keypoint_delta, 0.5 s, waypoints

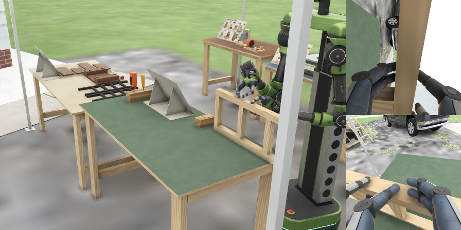R 397 721 2061, -54 47 -70, -80 -2 61, 12, tips 0 -15 146, 12 14 147, -12 14 146. L 448 766 1979, -85 0 -52, 0 -100 0, 29, tips 0 28 145, 12 -18 145, -12 -18 145. Base. Camera 1815, 0 38 92, 100 0 0

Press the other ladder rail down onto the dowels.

R497514498508505500501506505t500500500i500501500m500501502 L501502500498521500500494501t500489496i500507498m500507498 B500500500
